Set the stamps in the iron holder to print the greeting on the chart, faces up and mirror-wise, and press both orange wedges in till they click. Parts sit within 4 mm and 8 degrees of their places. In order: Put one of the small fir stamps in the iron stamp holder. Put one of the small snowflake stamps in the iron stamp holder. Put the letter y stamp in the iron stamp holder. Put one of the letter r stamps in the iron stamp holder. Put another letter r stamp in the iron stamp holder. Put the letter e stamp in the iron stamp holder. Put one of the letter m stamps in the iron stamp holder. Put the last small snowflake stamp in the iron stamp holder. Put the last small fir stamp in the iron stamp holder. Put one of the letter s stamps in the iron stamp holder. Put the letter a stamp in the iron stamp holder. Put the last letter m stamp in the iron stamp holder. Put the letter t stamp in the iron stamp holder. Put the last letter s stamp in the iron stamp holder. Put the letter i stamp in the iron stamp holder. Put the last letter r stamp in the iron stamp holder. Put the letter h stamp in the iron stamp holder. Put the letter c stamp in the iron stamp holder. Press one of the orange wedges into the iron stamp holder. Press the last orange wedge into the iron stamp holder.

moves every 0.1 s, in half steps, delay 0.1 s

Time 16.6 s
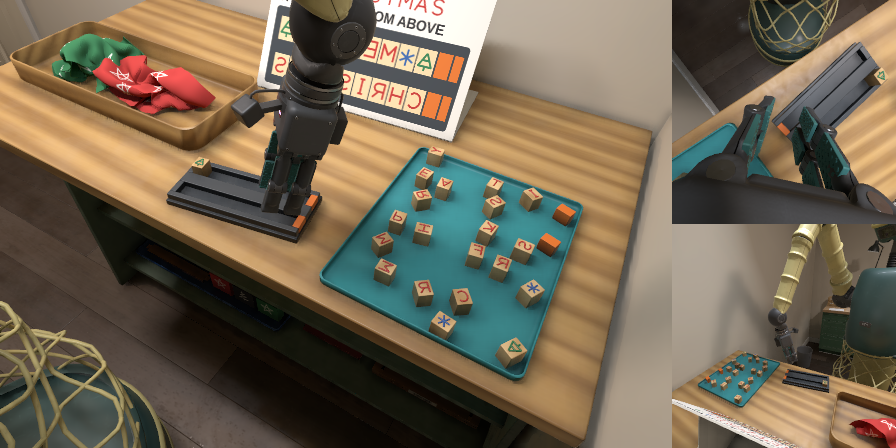C547 R491608361476597494473499596035e455446334

R597500415506452482500
R599502415508454482500
R599502415510456482500
R597500417508460486500
R591502423508466488500
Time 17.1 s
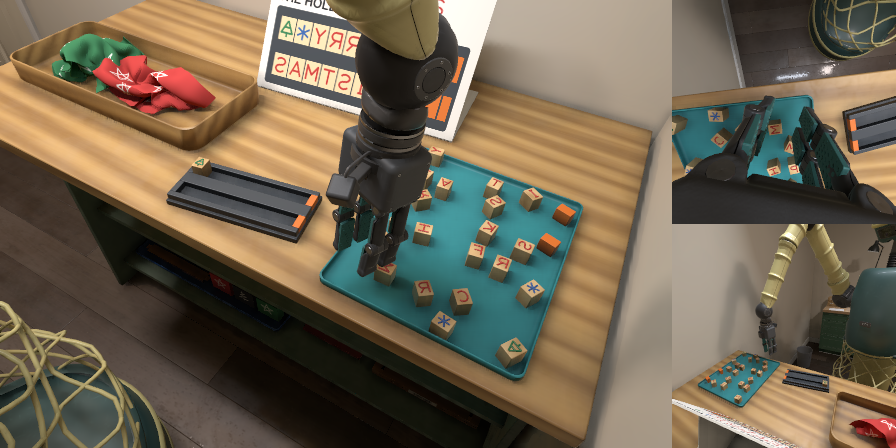C547 R518608338494600496435499576035e467447311

R575508435506476492500
R556512451504484494500
R534518472
R514520490500496496500
R504516498
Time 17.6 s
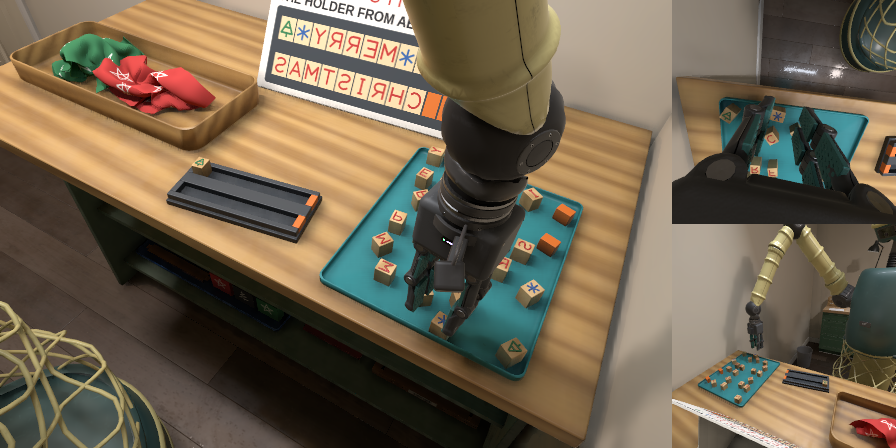C547 R534611324499600500423499564035e476452298

R500508500
R498504500
hold
hold
hold
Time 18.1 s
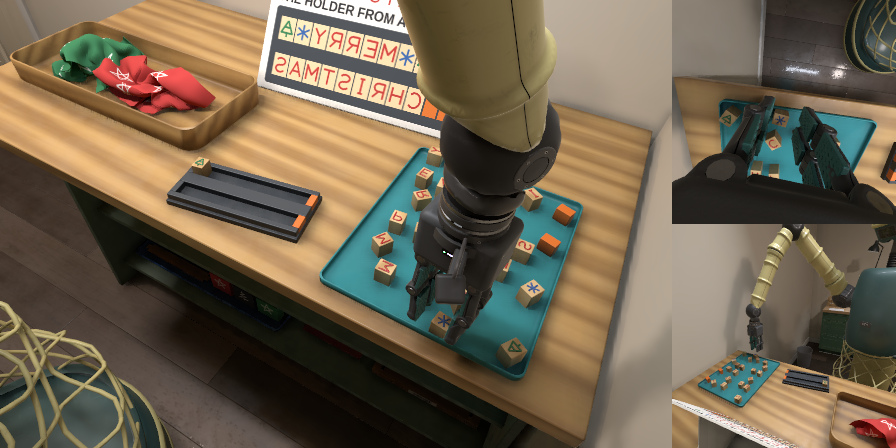C547 R534613324500600500423500564035e476452298

hold
R500492500494500506500
R500484500486500512500
R500480500476500520500
R498476500468500526500
R502476502466500528500
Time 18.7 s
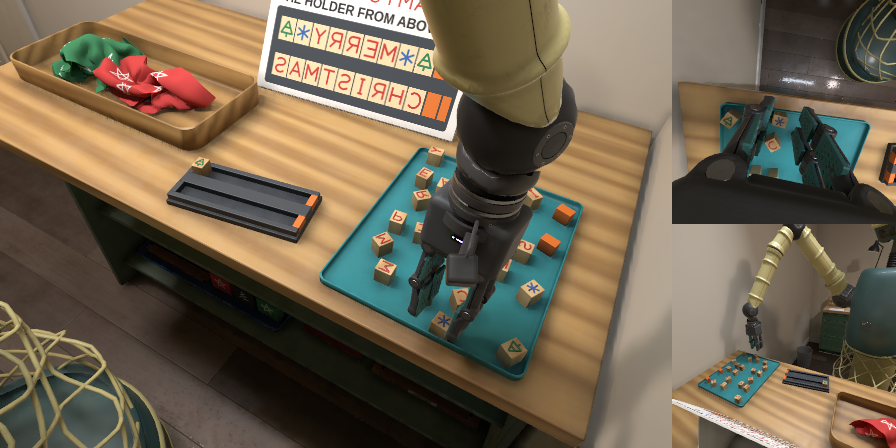C547 R534609323489598487423500564035e476454309

R504480504466500528500
R506494504472500524500
R506508506480500516500
R504516502490500508500
R500516500
